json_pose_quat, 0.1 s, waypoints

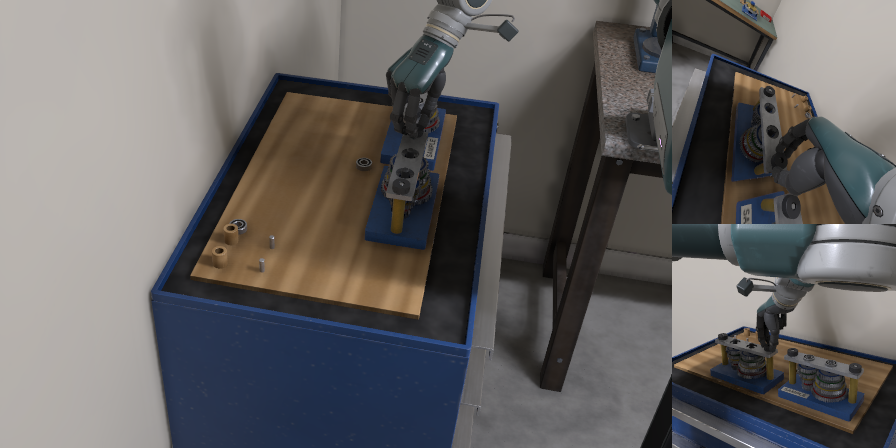R 421 -203 125, 1 2 -100, 52 85 2, 19, tips 15 30 124, 24 64 125, 7 64 125, -10 41 57, -22 42 52. Base. Camera 334 950 831, 14 -77 -62, -98 -21 3
{"arm": {"position": [0.421, -0.203, 0.125], "rotation": [0.001, 0.270, 0.963, 0.011], "gripper": 0.019, "thumb": [0.015, 0.030, 0.124], "index": [0.024, 0.064, 0.125], "middle": [0.007, 0.064, 0.125], "ring": [-0.010, 0.041, 0.057], "little": [-0.022, 0.042, 0.052]}, "base": [0.000, 0.000, 0.000]}

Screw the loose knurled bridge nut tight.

{"arm": {"rotation": [0.011, 0.512, 0.859, 0.010], "gripper": 0.005, "thumb": [0.016, 0.041, 0.121], "index": [0.023, 0.058, 0.123], "middle": [0.006, 0.059, 0.123], "ring": [-0.010, 0.043, 0.056], "little": [-0.021, 0.042, 0.051]}, "base": [0.000, 0.000, -0.001]}
